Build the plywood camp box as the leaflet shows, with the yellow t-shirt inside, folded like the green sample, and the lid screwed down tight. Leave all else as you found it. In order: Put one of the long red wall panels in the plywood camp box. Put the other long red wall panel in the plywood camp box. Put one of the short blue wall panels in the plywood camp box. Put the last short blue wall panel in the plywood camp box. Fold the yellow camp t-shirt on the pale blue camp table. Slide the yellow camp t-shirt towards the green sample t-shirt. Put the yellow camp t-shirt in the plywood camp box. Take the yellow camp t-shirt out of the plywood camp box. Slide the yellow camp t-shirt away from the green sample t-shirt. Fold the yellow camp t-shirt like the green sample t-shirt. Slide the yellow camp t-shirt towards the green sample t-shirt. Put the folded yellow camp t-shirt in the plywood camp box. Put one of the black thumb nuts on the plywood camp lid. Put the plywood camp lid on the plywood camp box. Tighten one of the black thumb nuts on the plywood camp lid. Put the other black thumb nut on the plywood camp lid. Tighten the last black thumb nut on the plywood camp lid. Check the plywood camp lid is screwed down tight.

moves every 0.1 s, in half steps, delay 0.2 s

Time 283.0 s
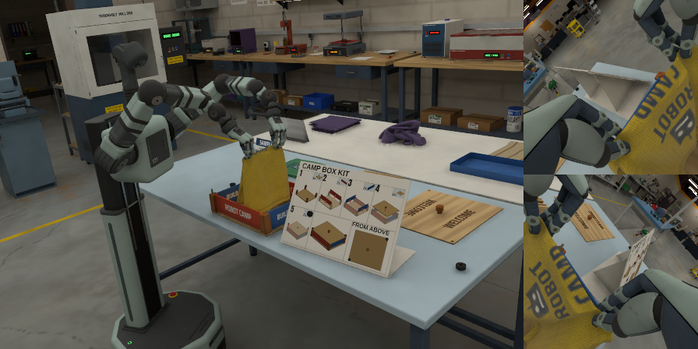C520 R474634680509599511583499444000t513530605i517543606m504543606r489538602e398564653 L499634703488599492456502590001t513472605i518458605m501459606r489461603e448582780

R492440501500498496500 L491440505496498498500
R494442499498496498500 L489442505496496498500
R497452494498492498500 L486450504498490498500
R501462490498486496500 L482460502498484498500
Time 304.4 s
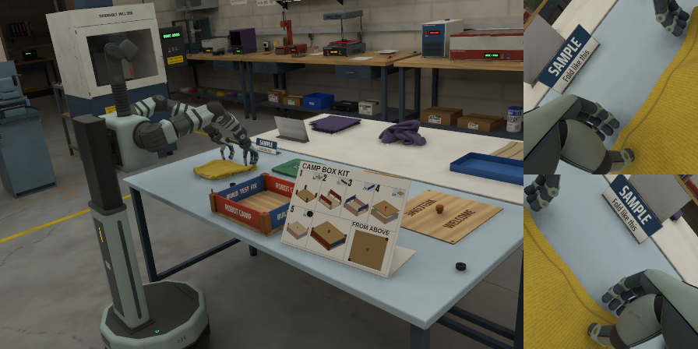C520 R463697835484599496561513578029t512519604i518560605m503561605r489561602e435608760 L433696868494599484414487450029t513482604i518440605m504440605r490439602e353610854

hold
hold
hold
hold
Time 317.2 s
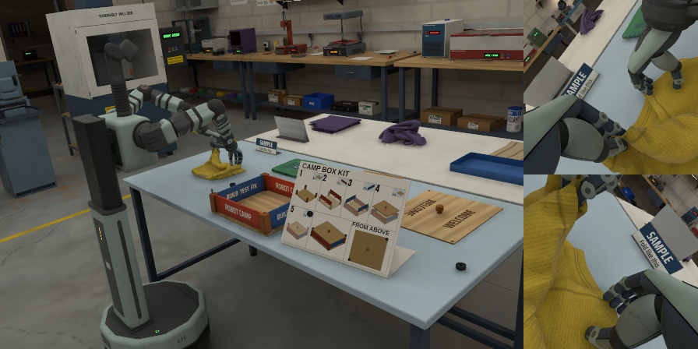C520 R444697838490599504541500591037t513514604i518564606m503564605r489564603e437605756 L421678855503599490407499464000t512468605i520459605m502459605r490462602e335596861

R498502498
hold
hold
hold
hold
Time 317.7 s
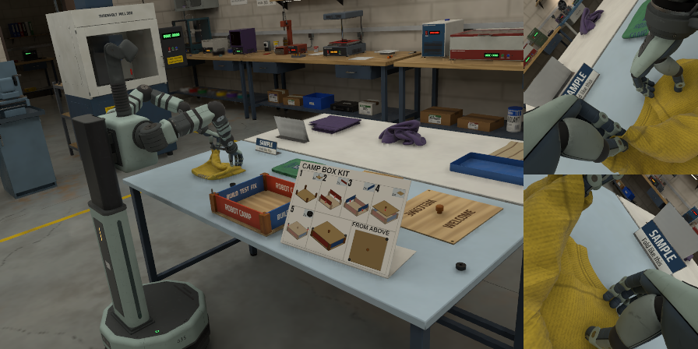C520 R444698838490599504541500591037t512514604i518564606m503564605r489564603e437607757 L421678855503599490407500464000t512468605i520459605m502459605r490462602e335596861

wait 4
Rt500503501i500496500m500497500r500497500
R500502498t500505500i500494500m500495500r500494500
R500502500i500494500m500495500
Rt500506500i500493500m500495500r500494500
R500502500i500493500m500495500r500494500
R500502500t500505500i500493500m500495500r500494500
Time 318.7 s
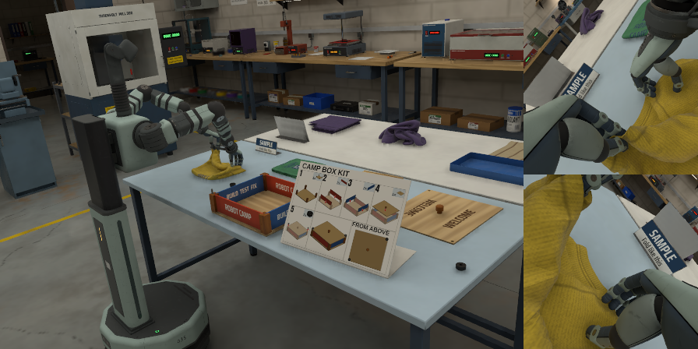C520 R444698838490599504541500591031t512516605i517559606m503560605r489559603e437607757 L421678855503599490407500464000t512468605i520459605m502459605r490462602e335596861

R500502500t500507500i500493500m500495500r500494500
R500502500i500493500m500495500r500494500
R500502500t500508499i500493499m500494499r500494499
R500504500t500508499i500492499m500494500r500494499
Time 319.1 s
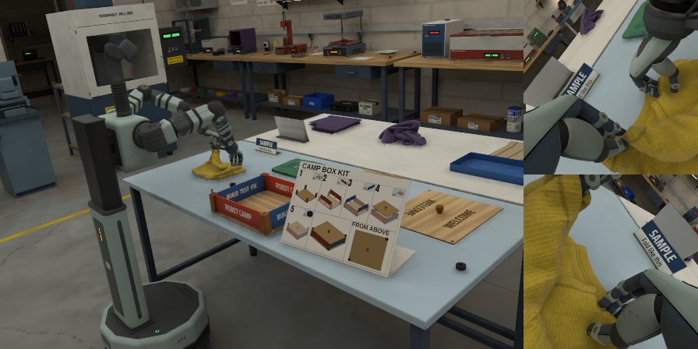C520 R444698838490599504541500591021t513519605i518551606m503555605r489553603e437607758 L421678855503599490407500464000t512468605i520459605m502459605r490462602e335596861

R500504500t500508499i500493499m500495500r500494500
R500502500i500494499m500495500r500495500
R500502500t500502499i500495498m500494499r500495500
R500504500m500494500r500494500
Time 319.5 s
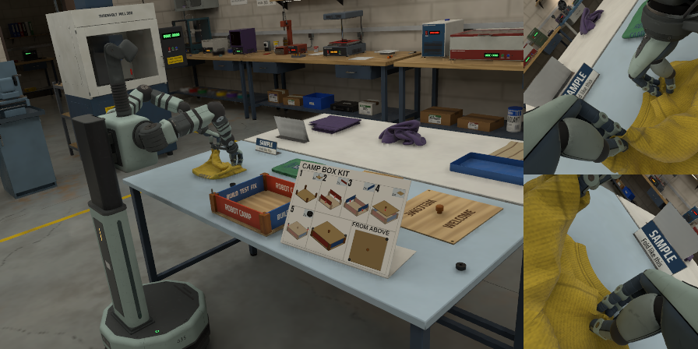C520 R445698839490599504541500591009t513524605i518543606m503548606r489546602e436608758 L421678855503599490407500464000t512468605i520459605m502459605r490462602e335596861

Rm500495500
Rm500495500
Rt500507499i500501501m500499499
Rt501515496i499496498m500497497
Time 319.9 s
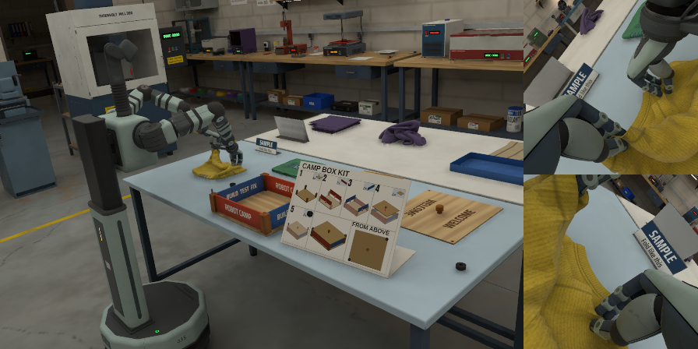C520 R445699840490599504541500591005t513524605i518539604m503543606r489540603e436608758 L421678855503599490407500464000t512468605i520459605m502459605r490462602e335596861

Rt502523492i499491496m501495496
Rt502523491i499490495
Rt502522492m501494497
Rt502522492m500493497
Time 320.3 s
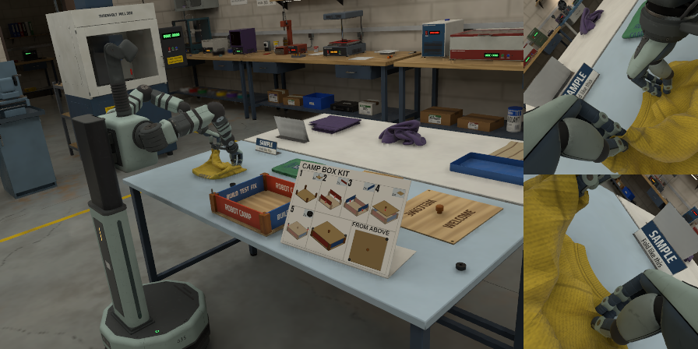C520 R445699840491599504541500591001t513527604i518540605m503541605r489539603e436608758 L421678855503599490407500464000t512468605i520459605m502459605r490462602e335596861

Rt502522492i495491496
Rm500492497
Rt503522491i495490495m501492496
R500500496i495489494m502491496
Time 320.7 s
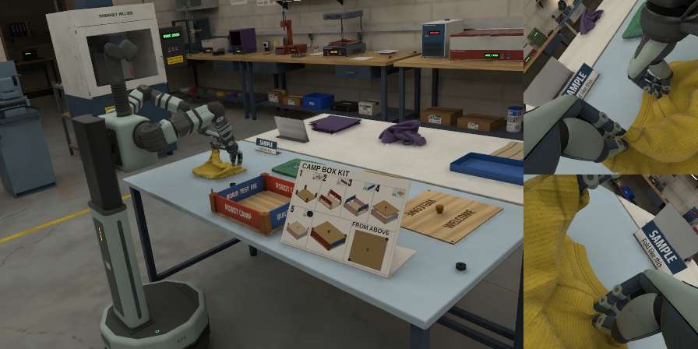C520 R445699840490599504541500591000t513529604i521539604m503541605r489539603e436608758 L421678855503599490407500464000t512468605i520459605m502459605r490462602e335596861

R500494496t503523491i496488494
R499486494
R499476490
R499466488500502500500
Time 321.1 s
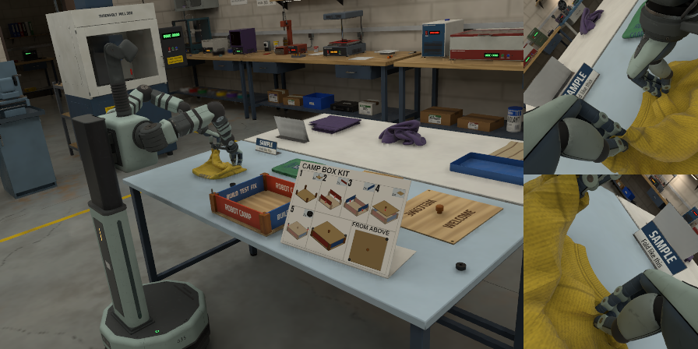C520 R445698840490599504540500591000t511530604i518540605m502541606r489538603e436607758 L421678855503599490407499464000t512468605i520459605m502459605r490462602e335596861

R498462486
R500464484
R502468480
R501470476
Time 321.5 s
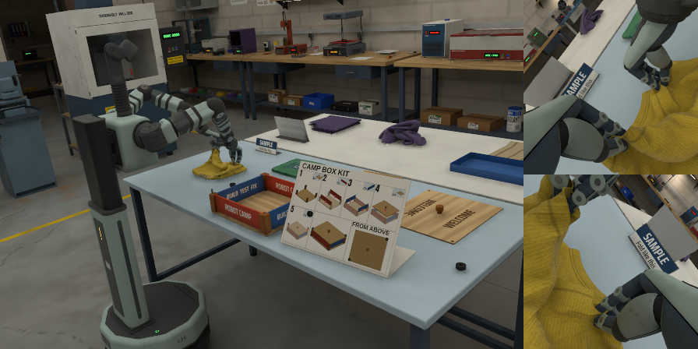C520 R445692838490599504541500591000t511530604i518540605m502541606r489538603e437602756 L421678855503599490407499464000t512468605i520459605m502459605r490462602e335596861

R503470473
R503472475
R502476480
R500482486
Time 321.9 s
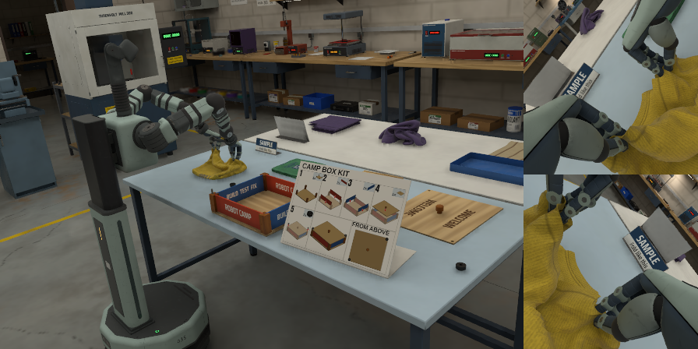C520 R445686833490599504541500591000t511530604i518540605m502541606r489538603e438596751 L421678855503599490407499464000t512468605i520459605m502459605r490462602e335596861

hold
hold
R498498498
hold
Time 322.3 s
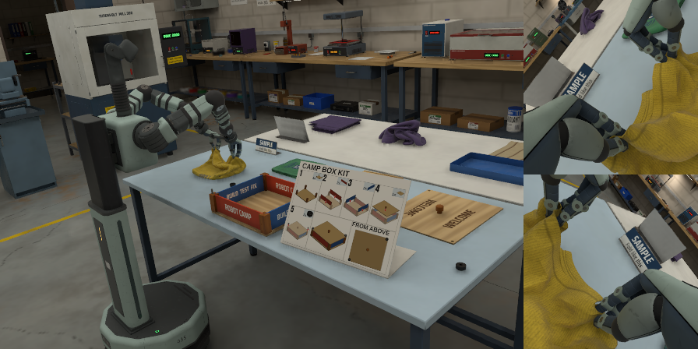C520 R446682830490599504541500591000t511530604i518540605m502541606r489538603e439593747 L421678855503599490407500464000t512468605i520459605m502459605r490462602e335596861

hold
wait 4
R502502500
R508506501
R514512502
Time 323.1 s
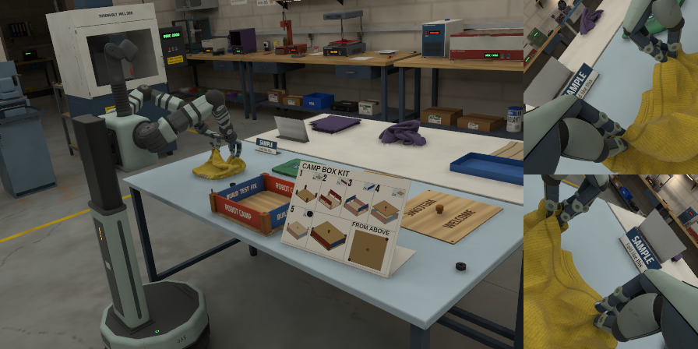C520 R446682830490599504541500591000t511530604i518540605m502541606r489538603e439593747 L421678855503599490407499464000t512468605i520459605m502459605r490462602e335596861

R519514506
R519516506
R519514506502500498500
R515510504
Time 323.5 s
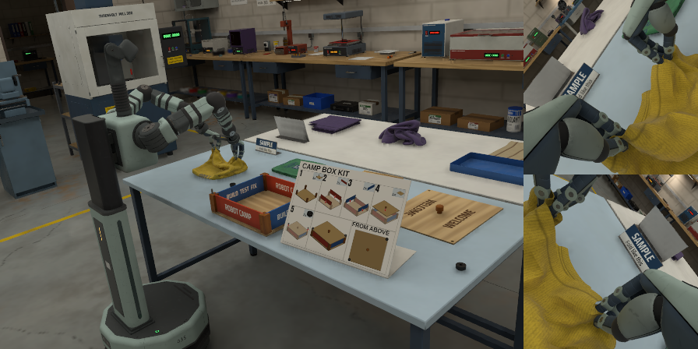C520 R449685831490599504541500591000t511530604i518540605m502541606r489538603e439596748 L421678855503599490407499464000t512468605i520459605m502459605r490462602e335596861

R510508503
hold
hold
hold
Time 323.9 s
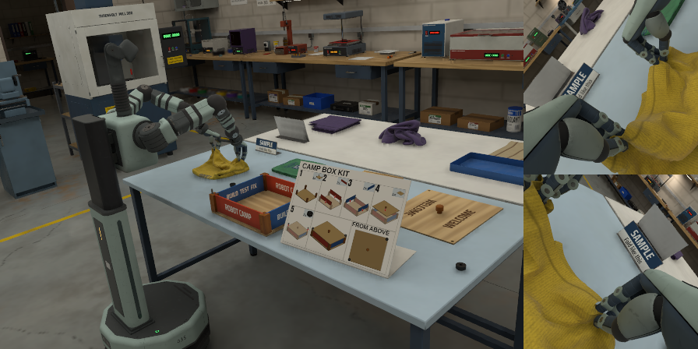C520 R452687833491599505541499591000t511530604i518540605m502541606r489538603e439599750 L421678855503599490407499464000t512468605i520459605m502459605r490462602e335596861

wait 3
R500498498
Rt503518493i498490496m502495497r500503500
R502498498t502504498i499505501m500507500r499512501
Rt501489500i500519501m500519500r500522500
R503498496t501484500i499522500m500521499r500520500
R503498496t501483501i499519499r501512499
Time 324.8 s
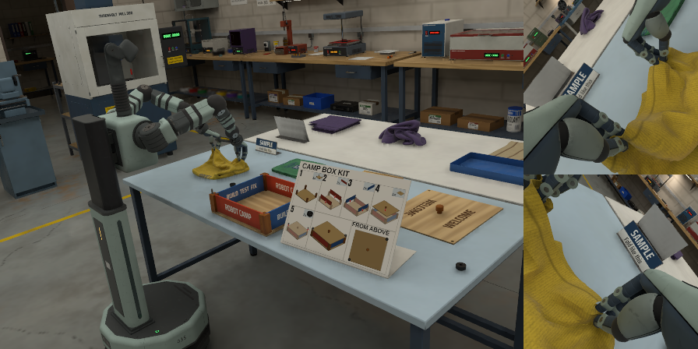C520 R453687833491599505541499591000t512531604i519541605m503542606r489542603e439599750 L421678855503599490407499464000t512468605i520459605m502459605r490462602e335596861

R504496498498500502500t500491500i499510499m501508499r501508499
R504496498
R502498496r500503500
R502498496
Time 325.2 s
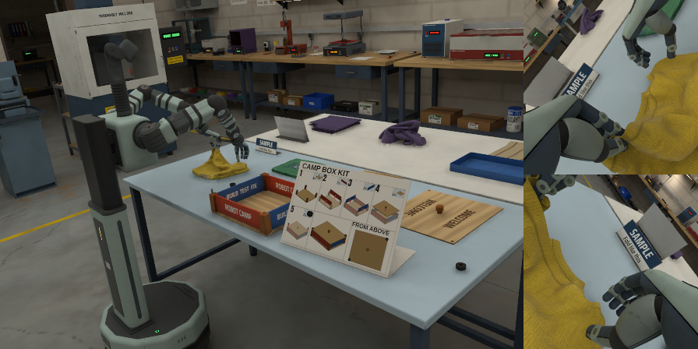C520 R454687832491599504541500591035t513515604i518563605m503563605r489561602e439599750 L421678855503599490407499464000t512468605i520459605m502459605r490462602e335596861

R502498498
hold
hold
hold
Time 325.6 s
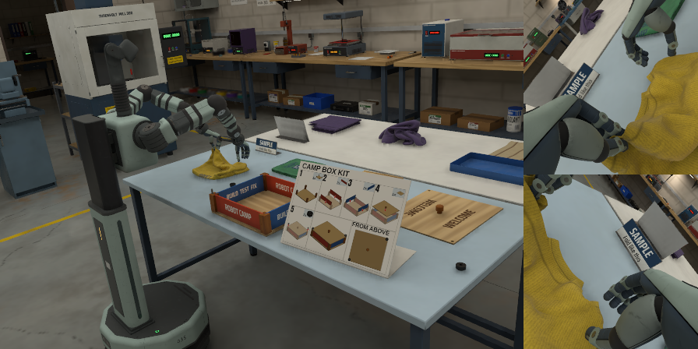C520 R454687832490599504541500591037t512514604i517564605m504564605r490565602e440599749 L421678855503599490407499464000t512468605i520459605m502459605r490462602e335596861

R498490496e503504496
R499480494
R501468490
R499462490500498498500
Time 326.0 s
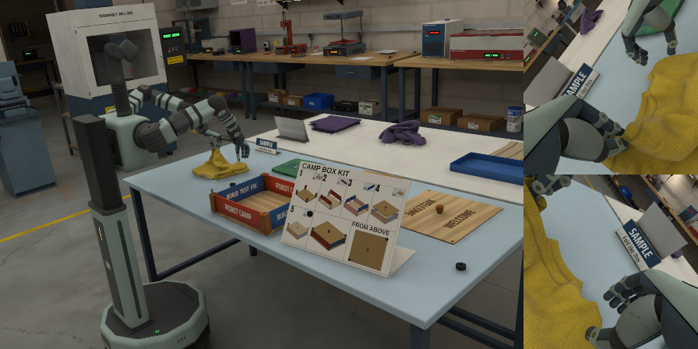C520 R454686832490599504541500591037t512514604i517564605m504564605r489565602e440599749 L421678855503599490407499464000t512468605i520459605m502459605r490462602e335596861

R499466492
R499474494
hold
hold
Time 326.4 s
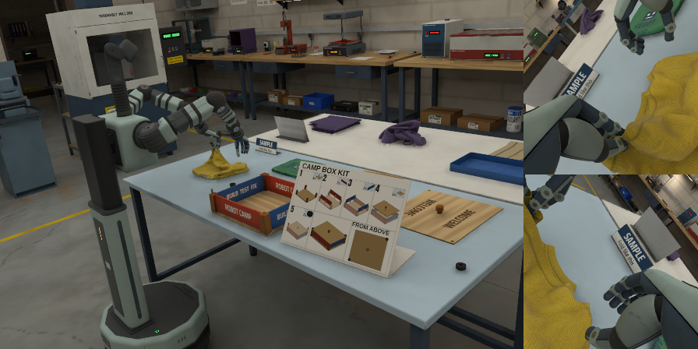C520 R455679830491600504541500591037t512514604i517564605m504564605r489565602e440594746 L421678855503599490407500464000t512468605i520459605m502459605r490462602e335596861

R498498498
hold
hold
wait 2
R502504504502506500500t500502500i500499500m500499500r500498500
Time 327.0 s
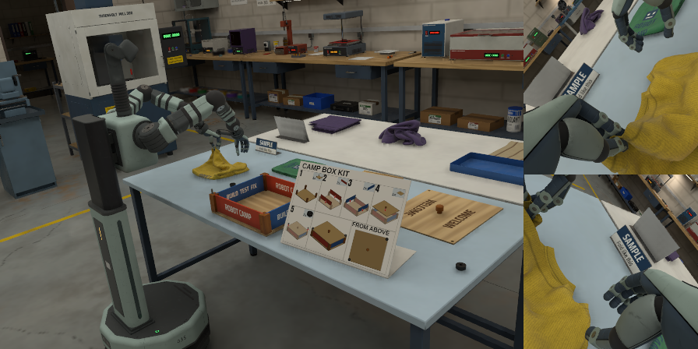C520 R454678830491600504541500591037t512514604i517564605m504564605r489565602e439593746 L421678855503599490407499464000t512468605i520459605m502459605r490462602e335596861

R507510511502514500500t500501500i501500500m500501500r500497500
R511516521500520500500t501507500i500497500m500499500
R512520529500526500500t500501500i500499500r500499500
R514524533500528500500t500502500m500499500
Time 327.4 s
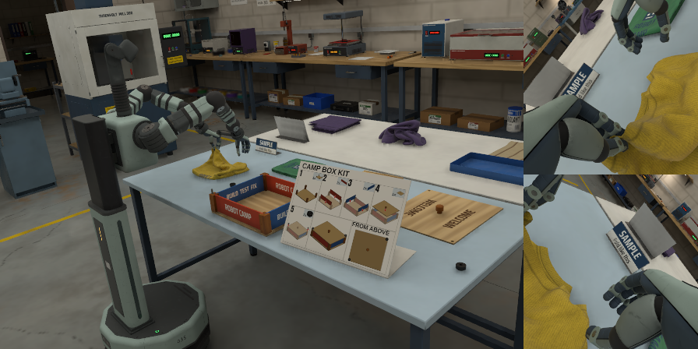C520 R456679832491599505547500588036t513515604i518564605m504564605r490562602e439594747 L421678855503599490407499464000t512468605i520459605m502459605r490462602e335596861

R514524531500528500500t500509499i500495500m500497500
R513526525502526500500t500499500i500501500m500501500
R510528519502522500500t500506499i500496500m500498500
R505536511500514500500t500495500i500501500m500500501
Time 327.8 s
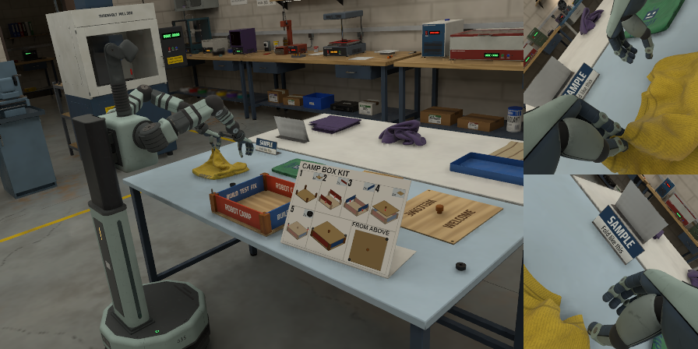C520 R459685839492599507564500577027t513522604i518561605m504562605r490562602e436600756 L421678855503599490407499464000t512468605i520459605m502459605r490462602e335596861

R501540506
R500542500t500495501
R500542498
R500534496
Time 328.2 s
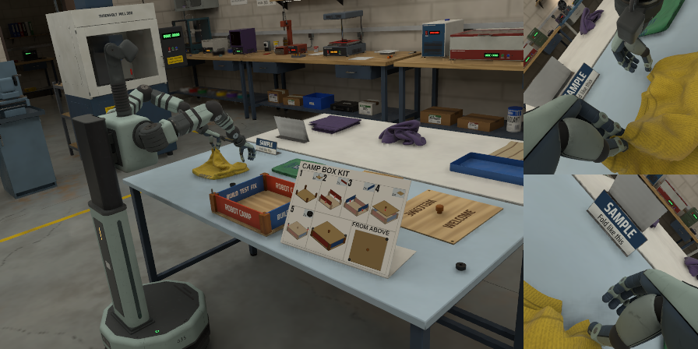C520 R460693842492599508570500572030t513519604i518561605m504562606r490562602e433607762 L421678855503599490407499464000t512468605i520459605m502459605r490462602e335596861

R498522496
R498510498
hold
hold
